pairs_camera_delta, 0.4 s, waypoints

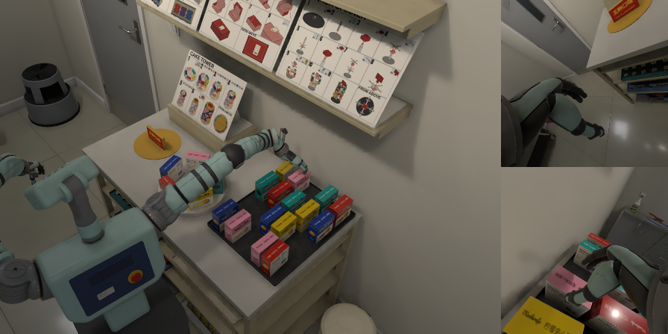R 208 -1 1841, 28 46 85, 72 48 -49, 60, tips 13 3 105, 18 76 106, 3 76 106. L -873 48 1755, -3 71 71, 0 71 -71, 60, tips 12 -3 105, 17 -76 105, 4 -75 105. Base. Camera 1417, 1 -72 -69

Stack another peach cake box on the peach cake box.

R: position x=+9 y=+1 z=-1 rotation rx=-0.1 ry=+2.4 rz=+2.1 grip=+1 thumb thumb_x=+0 thumb_y=+0 thumb_z=+0 index index_x=+0 index_y=+0 index_z=+0 middle middle_x=+0 middle_y=+0 middle_z=+0 | L: position x=+0 y=+0 z=+0 rotation rx=+0.0 ry=+0.1 rz=-0.1 grip=+1 thumb thumb_x=+0 thumb_y=+1 thumb_z=+0 index index_x=+0 index_y=+0 index_z=+0 middle middle_x=+0 middle_y=+0 middle_z=+0 | base forward=+0 left=+0 turn_left=+0.0
